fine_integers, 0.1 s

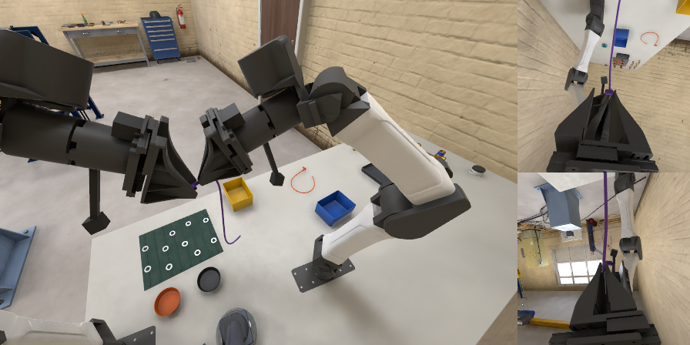R 176 -20 402, 2 92 -39, -100 -1 -8, 5. L 161 8 406, -6 -86 -51, 100 -5 -3, 30. Camera -83 -28 650, 68 -25 -69, -34 -94 0
17569,-1952,40244,-15292,14333,9358,533,16085,799,40626,16331,15764,-9602,3018

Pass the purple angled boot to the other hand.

17526,-1614,40596,-15284,14088,9467,0,16627,1522,40938,16144,15346,-9705,3507
